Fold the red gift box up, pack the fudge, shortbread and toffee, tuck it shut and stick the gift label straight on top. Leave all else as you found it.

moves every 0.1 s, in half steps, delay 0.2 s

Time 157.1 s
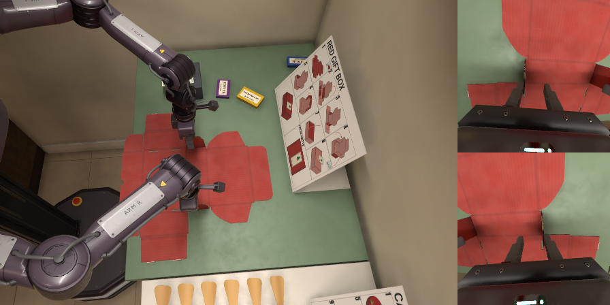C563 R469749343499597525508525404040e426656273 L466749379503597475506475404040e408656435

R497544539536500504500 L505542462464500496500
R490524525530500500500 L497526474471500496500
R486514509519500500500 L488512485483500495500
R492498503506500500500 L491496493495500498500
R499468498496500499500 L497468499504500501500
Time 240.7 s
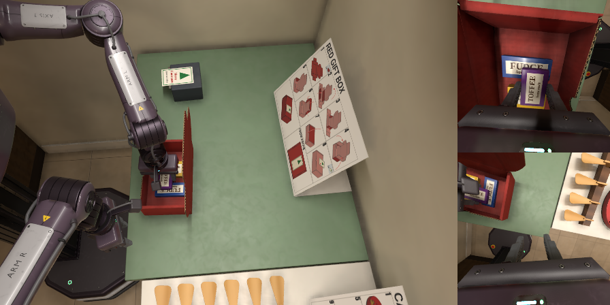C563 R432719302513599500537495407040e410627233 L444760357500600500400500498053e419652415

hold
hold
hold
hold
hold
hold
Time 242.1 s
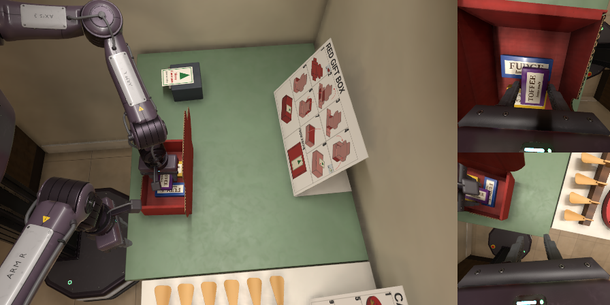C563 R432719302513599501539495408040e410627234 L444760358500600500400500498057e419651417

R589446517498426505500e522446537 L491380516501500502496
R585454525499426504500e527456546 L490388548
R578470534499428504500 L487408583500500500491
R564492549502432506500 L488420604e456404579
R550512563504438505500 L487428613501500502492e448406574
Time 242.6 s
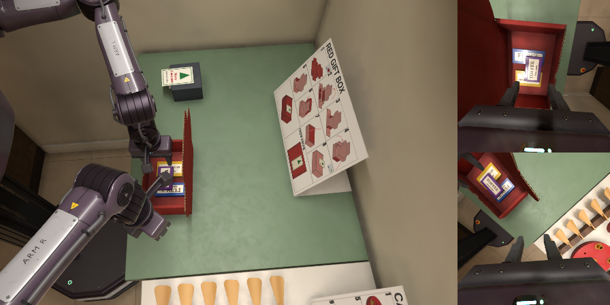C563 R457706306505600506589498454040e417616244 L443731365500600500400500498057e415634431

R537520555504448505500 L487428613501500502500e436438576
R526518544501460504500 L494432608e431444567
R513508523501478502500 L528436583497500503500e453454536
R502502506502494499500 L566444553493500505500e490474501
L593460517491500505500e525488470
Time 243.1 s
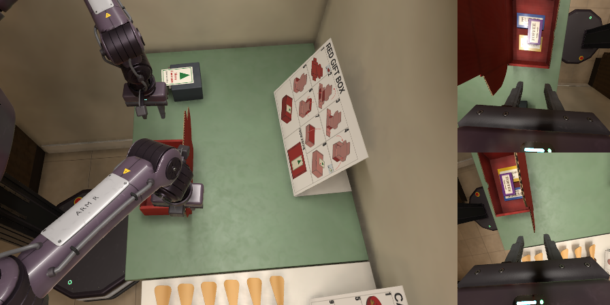C563 R469709320496600508600504501040e426616260 L443711394500600499400500498042e399615450

L604480493491500503497e548496444
L585510489492500503500
L556530495
L523524500
hold
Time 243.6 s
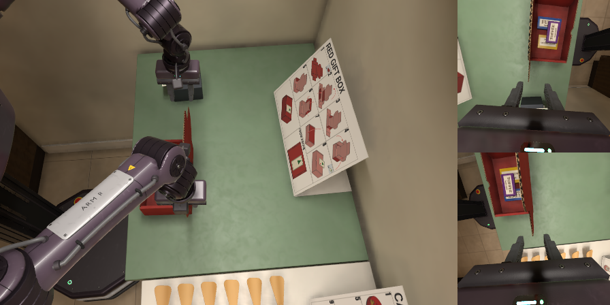C563 R470709319496600509600504502040e425616259 L466707396496600491400495498042e408615439

hold
L496498499
hold
hold
hold
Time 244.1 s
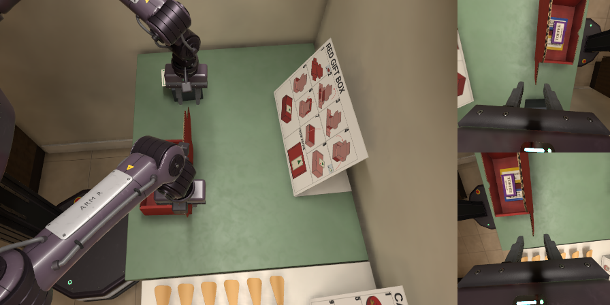C563 R469709320496600509600503502040e425616259 L468709397497600491400496498039e409616439

hold
L495498498
hold
hold
hold
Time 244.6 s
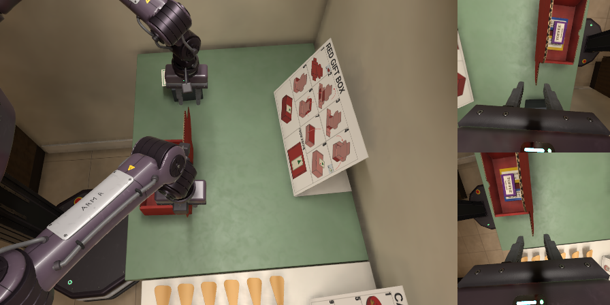C563 R469709320496600509600504502040e425616259 L468709396497600491400496498039e409616439

R492520503499498498494 L489522498499498498495
R487544505500498494480 L480546497500498494481
R489560506 L484560497501498496500
R494560506 L492558496
R497538503500498500500 L499538496
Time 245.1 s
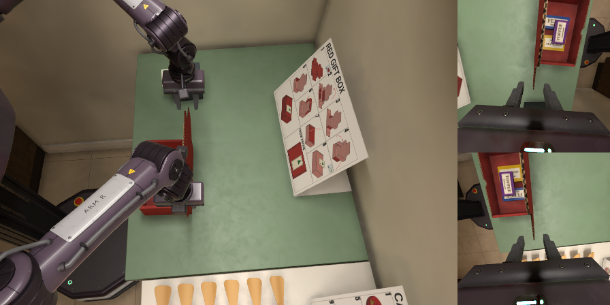C563 R468717321499600509600501503023e426620259 L465717396499600491400499497028e408620441

R497512499 L499512498
hold
R496498499500500500480 L496496499499500498480
hold
R498498501
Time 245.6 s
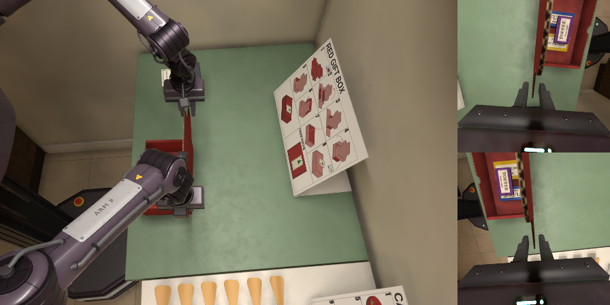C563 R468722321499600509600501503020e427623260 L465722395499600491400499497007e409623441

hold
hold
hold
hold
R497498499
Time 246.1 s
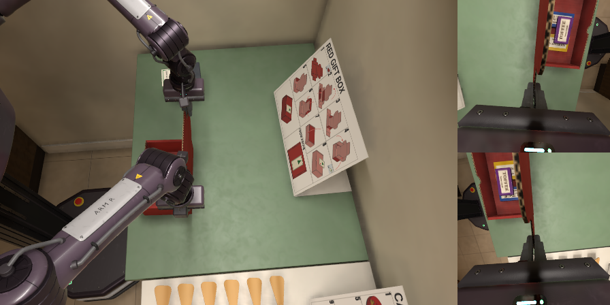C563 R468722321499600509600501503002e427623261 L465722395499600491400499497002e409623440

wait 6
R485496501500528500500 L487498498500472500500
R475496502500556500500 L475498494500444500500
R467498508500574500500 L466498489502426499500
R464498513500586500500 L464500483500414500500
R464498519500594500500 L466500476500406500500
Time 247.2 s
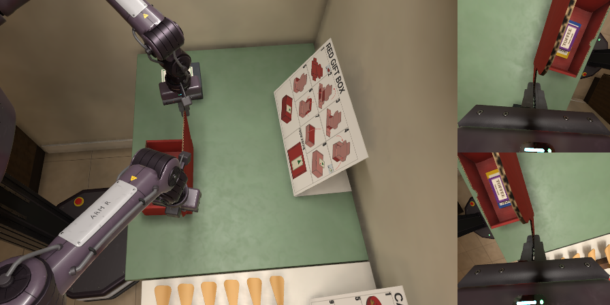C563 R464722322502600508595501468002e426625257 L462722395503600492407499462002e406625445

R466498525500596500500e508516516 L470500470500404500500
R472500529501596497500e511514526 L475500465499404498500e509514490
R475500532502594495500e513518531 L478502463498406494500e515514482
R478502533504586492500e513516536 L480504463499416490500
R477504530504574488500e512496538 L480506467497428486500
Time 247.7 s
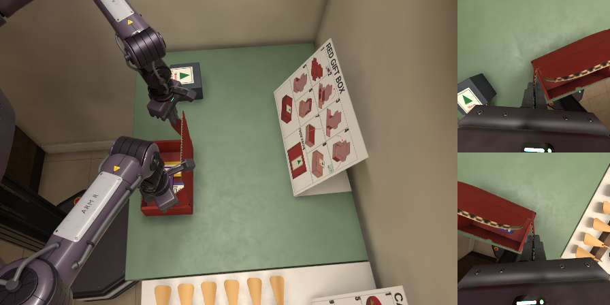C563 R456723329511599502526499403002e428630260 L454722386511599499480501402002e406629445

R471510519506546476500e508492527 L473512478496454476500
R467518508504520464500e505506515 L468520488498480465500
R460526502503506456500 L461528493501494455500
R460530500502500453500 L460534495502500453500
R464534500502500453500 L463538496502502453500
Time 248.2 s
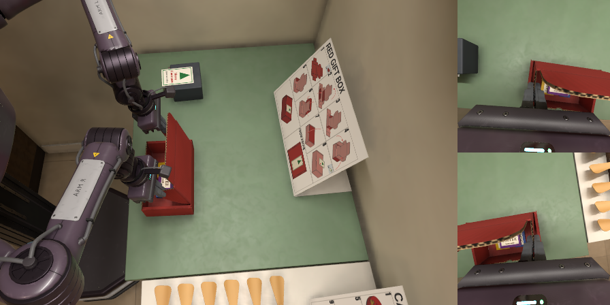C563 R449727332537593500496502400002e430631266 L448726383537593502510498401002e404635448

R470532500502498457500 L469534496502502457500
R482518502501498474500 L480522499502500476500
R491506503 L489508500502500493500
hold
hold
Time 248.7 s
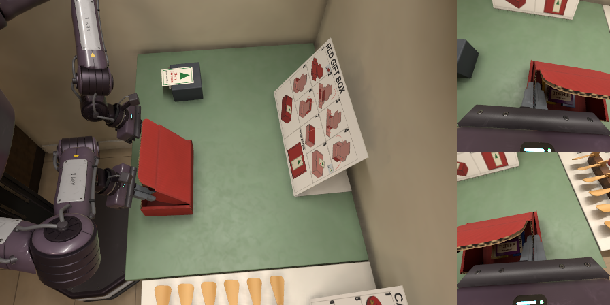C563 R443733333563578501496504400002e432639278 L442733383563578503509496401002e401642451

R497498499499498498516
hold
hold
hold
hold
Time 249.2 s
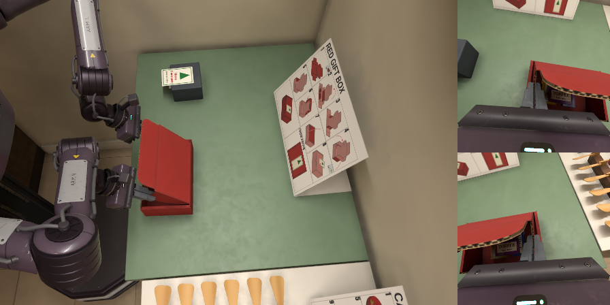C563 R443733333563578502497505400002e432640278 L441733383563578503510496401002e401642452

hold
R493492498501500502500e498488501
R472460493509500507500e503442490
R452432485517500513509e494400470
R463446479525502523500e476408409
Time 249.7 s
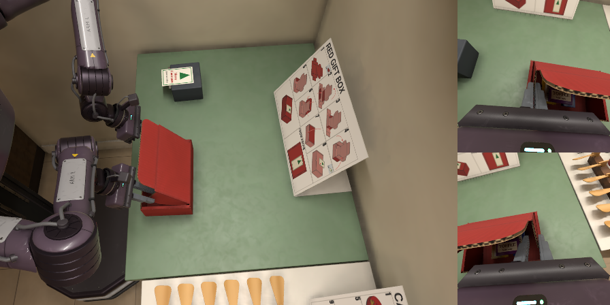C563 R441730332561579504497507400018e432634277 L441733383563578503509496401002e401642451

R483474476534504528500e450450344
R498484477539506531506 L499502496e505494496
R501482478542506534500e406500332 Le505492496
R501480478550504537500e385514346
R499478479555504542506e376532368
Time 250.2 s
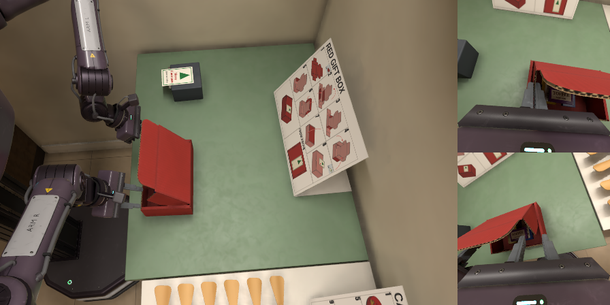C563 R436721327541587528487535407033e417622242 L442733382563578503509496400002e401641451

R501476478561506546500e371562389
R505476477564508549500e392566424
R508480487565508551500e438546463
R511482500565506551500
R513484512565506551500
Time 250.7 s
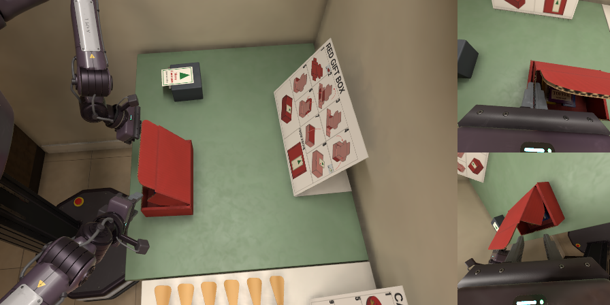C563 R437715322509568572458569441039e389634218 L441733382563578503509497400002e401641451

R514484516564508549500
R510484516561508546500
R508484512556508544500
R506488511547506536500
R503492514535504526491
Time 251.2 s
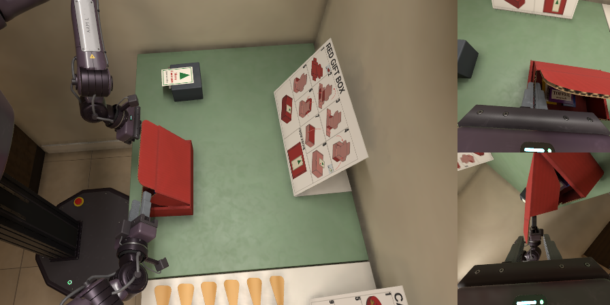C563 R441711325496517598425564486039e393645221 L441733382563578503509497400002e401642451

R498496530520502514500
R495498546506502504481
R496498553
R496498548500500500472
R497498529500500500500
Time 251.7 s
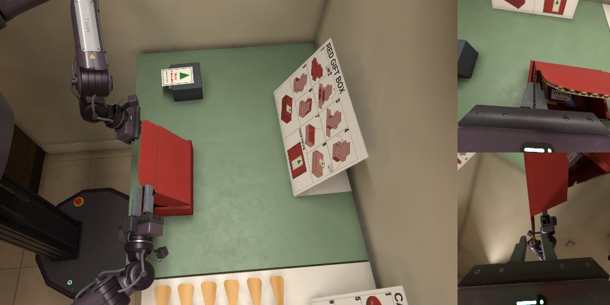C563 R442710334496500600417556497020e397654226 L441733382563578503509497400002e401642451

R497500510e511498507
hold
hold
hold
L498500501500500500516
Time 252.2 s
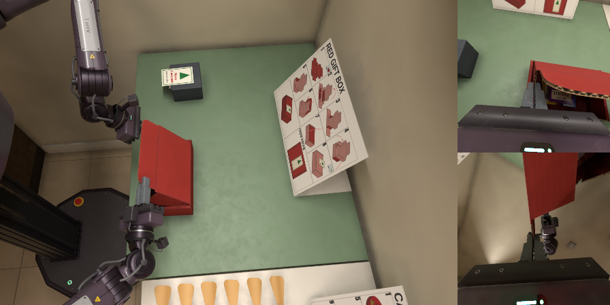C563 R441710337496499600417556497002e399655227 L441733382563577503509496400002e401642451

hold
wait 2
L498500501
hold
L491490505499502503507
L465460521497504510500
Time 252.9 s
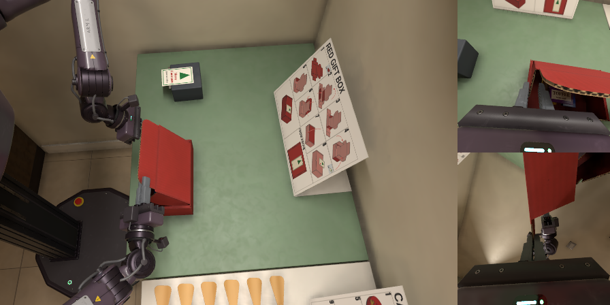C563 R441710338496499600417556497002e399655227 L441733382563578503509497400018e401642451

L446436545493506517519e427448562
L455452576491510529500e382442581
L476478594489514536500
R492506501498500494500 L510498588486514539521
R477516500500500483500 L560514566489510540500
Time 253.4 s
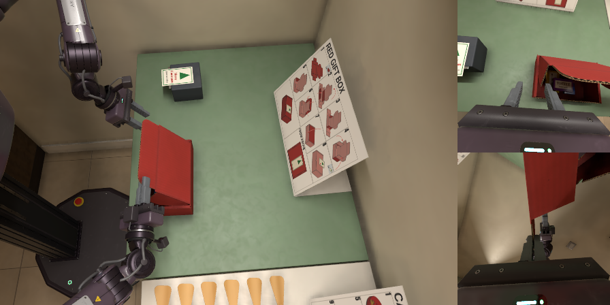C563 R441710338496499600417556497002e399655227 L433723394549587496504493400044e377632468

R463532498501500472500 L603526539493506541525
R456546495501500461500 L621530512496502537500e630484430
R453556493502500457500 L619530495498500530520
R456560495502500457500 L605530492500498523500
R459558498500500458500 L591528488499498522503e599514398
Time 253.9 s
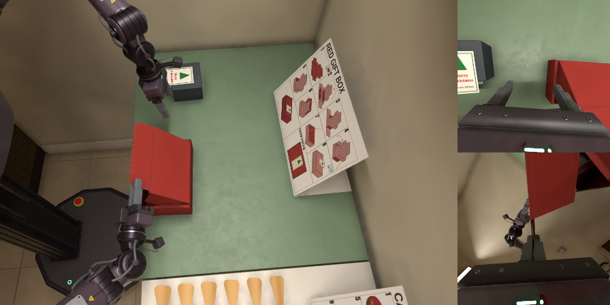C563 R433717338496499600434575498002e399657228 L455729406515598486501486401089e396629456

R463562498501500455500 L567530457499500515500e584520396
R465572498502500453500 L540536409500500506500e567528404
R471572497502500453500 L514544380
R480564499500502458500 L508542374
R487546500501502472500 L496546389501500504500
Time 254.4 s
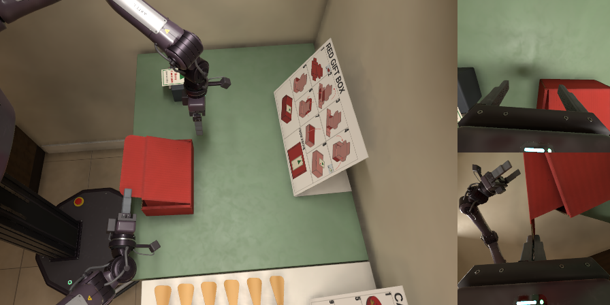C563 R423735337496499600471596500002e401667234 L474739391499599486503486401100e416635430

R494520500500500487500 L484552414500500513500
R500492500500500487500 L474552446498500518500
R507472502501500472500 L471546472499500520500
R516462503501500455500 L478528491498500513500
R523460505503500444500 L489510498
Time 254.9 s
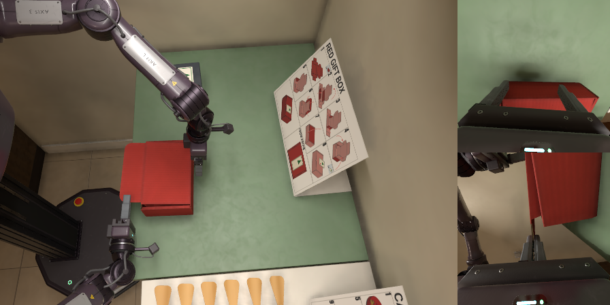C563 R422741337496500600494600500002e401669236 L471753367489598486505486401100e421647408

R529466504504502433500e509482495
R534474505505502424500e503492497
R535486502504502418500e510498509 L494496502501498502500
R535496502506502415500e518504521
R525500504503502437500 L496500501500500500500
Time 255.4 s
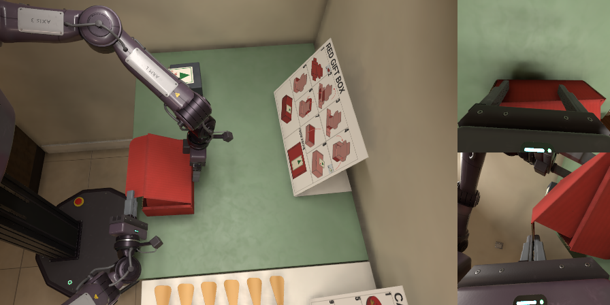C563 R429733337495500600550586502002e404664236 L469755367485598486505486401100e421648406

R510498503501502472512
R496486501500504523500
R484470502497502575533
R483460500494502602500
R490458501493500605523
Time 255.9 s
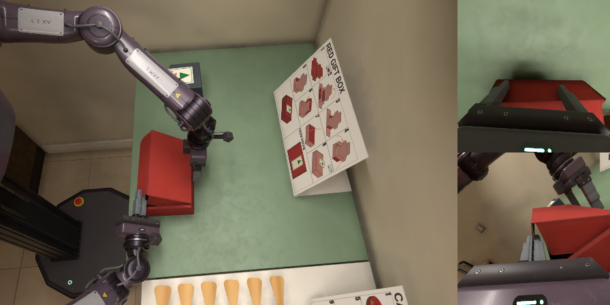C563 R432730337496499600558582503022e404663235 L469755367485598486505486401100e421648406

R496462501494500585500
R503470501497500556510e494486489
R508474474490506538500
R508474433477516530508
R507466430462528535500
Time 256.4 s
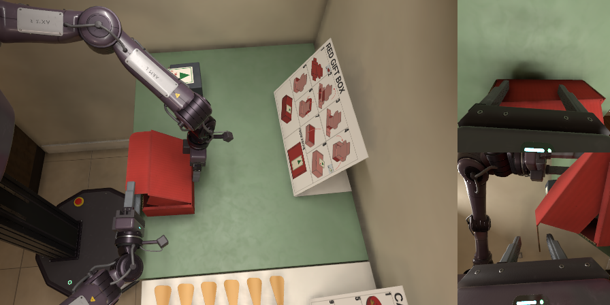C563 R432722337497501600495600499055e399656227 L469755367485598486505486401100e421649406

R503454461449538546507
R502448489440542551500
R504452499436542553500
R511468513438540552500
R521488529441540549500
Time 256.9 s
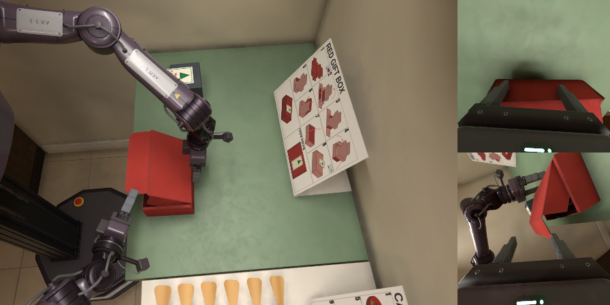C563 R434711324518546587450581468070e378638214 L469755366485598486505486401100e421649406

R526498542444538546500
R528498547447536542500
R525498551449534542500
R519500553449534542500
R514504557449534542500
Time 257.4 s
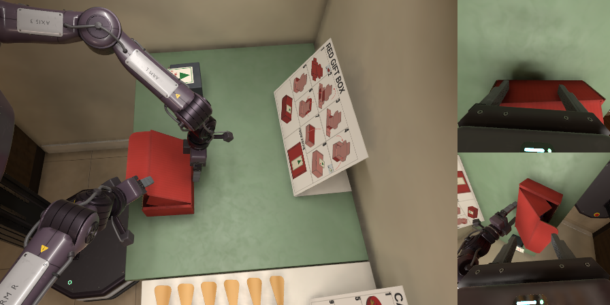C563 R441708332512589545411530465070e413628236 L469756366485598486505486401100e421649406

R510506562451534541500e575466686
R502514570458530536500e545466690
R496516567465524527500e517468672
R493510541480514516500e503484603
hold
